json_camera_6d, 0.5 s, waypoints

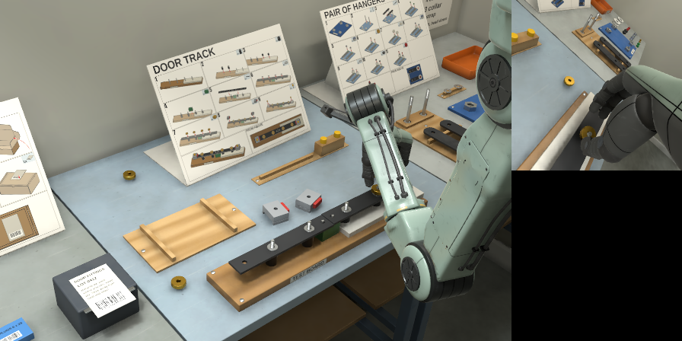R 274 7 1491, -3 82 57, 68 -40 61, 42, tips 19 25 149, 31 86 149, 8 87 150, -13 48 80. Base. Camera 1812, 4 -82 -57
{"arm": {"position": [0.274, 0.007, 1.491], "rotation": [-0.732, -0.410, 0.543, 0.680, -0.401, 0.614], "gripper": 0.042, "thumb": [0.019, 0.025, 0.149], "index": [0.031, 0.086, 0.149], "middle": [0.008, 0.087, 0.150], "ring": [-0.013, 0.048, 0.080]}, "base": [0.000, 0.000, 0.000]}

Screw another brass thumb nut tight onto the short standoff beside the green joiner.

{"arm": {"position": [0.296, -0.024, 1.594], "rotation": [-0.975, -0.152, 0.160, 0.218, -0.555, 0.803], "gripper": 0.042, "thumb": [0.019, 0.026, 0.148], "index": [0.031, 0.086, 0.149], "middle": [0.008, 0.087, 0.149], "ring": [-0.013, 0.048, 0.080]}, "base": [0.000, 0.000, 0.000]}
